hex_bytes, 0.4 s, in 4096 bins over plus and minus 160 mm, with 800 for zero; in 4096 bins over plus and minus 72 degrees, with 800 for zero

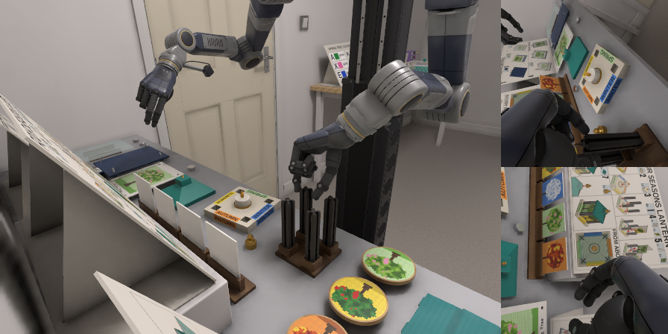R -276 216 800, -46 88 -9, 6 -6 -100, 22, tips 15 28 124, 24 65 125, 6 65 125, -10 40 66, -21 39 59. L 94 299 524, -33 88 -34, 70 -1 -71, 15, tips 15 -26 124, 15 -68 125, 6 -44 74, -10 -40 67, -21 -39 59. Base. Camera 1204, -3 42 91, 100 6 0

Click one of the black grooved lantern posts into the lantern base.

800800800800800800C4480080080080080080080080080080080080080080080080B8028347FE7F7802D8C800800800800800800800800800800800800800800800800800800
